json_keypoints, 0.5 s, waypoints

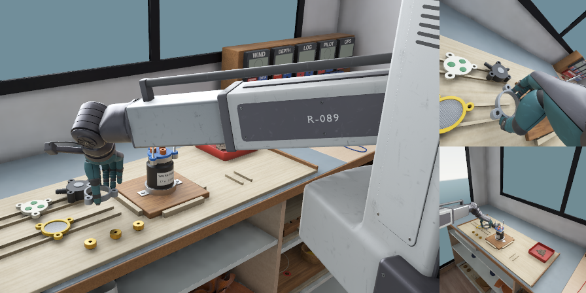R 552 479 77, 1 -1 -100, 98 -20 1, 52, tips 16 13 122, 21 82 123, 3 78 123, -12 74 120, -28 76 108. Base. Camera -399 533 572, 87 -31 -38, -32 -95 3
{"arm": {"points": [551.1, 479.6, 196.8, 516.8, 486.0, 76.5, 587.3, 471.6, 77.1], "thumb": [15.6, 13.2, 122.4], "index": [20.6, 82.1, 123.2], "middle": [3.2, 78.3, 123.1], "ring": [-12.3, 74.2, 119.6], "little": [-28.0, 75.7, 107.5]}, "base": [0.0, 0.0, 0.000]}

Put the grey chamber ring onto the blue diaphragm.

{"arm": {"points": [570.0, 436.2, 332.3, 542.9, 441.3, 212.0, 599.2, 429.4, 212.6], "thumb": [16.0, 29.3, 119.0], "index": [20.2, 71.2, 122.6], "middle": [3.7, 69.8, 121.4], "ring": [-12.3, 74.2, 119.5], "little": [-27.9, 75.7, 107.6]}, "base": [0.0, -0.2, 0.000]}
